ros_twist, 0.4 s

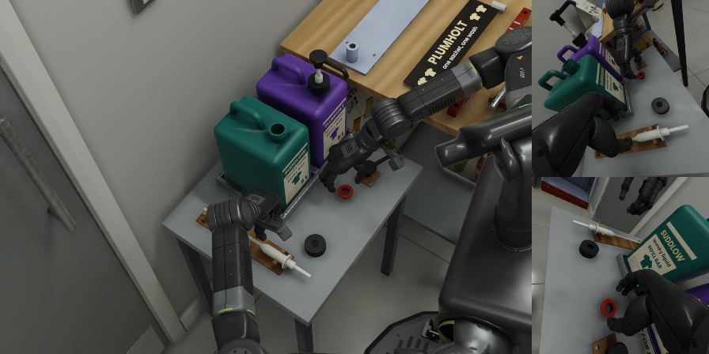R 411 -276 54, 0 0 -100, 79 61 0, 50, tips 15 14 124, 24 80 125, 6 79 125, -10 40 66, -21 39 60. L 509 -54 147, -1 0 -100, -2 100 0, 40, tips 15 -19 125, 24 -74 125, 6 -74 125, -10 -40 66, -21 -39 59. Base. Camera 127 541 1397, 29 -47 -83, -91 -41 -8

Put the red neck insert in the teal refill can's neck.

right_twist: {linear: {x: 0.000, y: 0.000, z: 0.000}, angular: {x: 0.00, y: 0.00, z: 0.00}}
right_gripper: {position: 0.050}
right_thumb: {thumb_x: 0.000, thumb_y: 0.000, thumb_z: 0.000}
right_index: {index_x: 0.000, index_y: 0.000, index_z: 0.000}
right_middle: {middle_x: 0.000, middle_y: 0.000, middle_z: 0.000}
right_ring: {ring_x: 0.000, ring_y: 0.000, ring_z: 0.000}
right_little: {little_x: 0.000, little_y: 0.000, little_z: 0.000}
left_twist: {linear: {x: 0.004, y: 0.009, z: -0.148}, angular: {x: 0.00, y: 0.00, z: -0.49}}
left_gripper: {position: 0.040}
left_thumb: {thumb_x: 0.000, thumb_y: 0.000, thumb_z: 0.000}
left_index: {index_x: 0.000, index_y: 0.000, index_z: 0.000}
left_middle: {middle_x: 0.000, middle_y: 0.000, middle_z: 0.000}
left_ring: {ring_x: 0.000, ring_y: 0.000, ring_z: 0.000}
left_little: {little_x: 0.000, little_y: 0.000, little_z: 0.000}
cmd_vel: {linear: {x: 0.000, y: 0.000}, angular: {z: 0.000}}
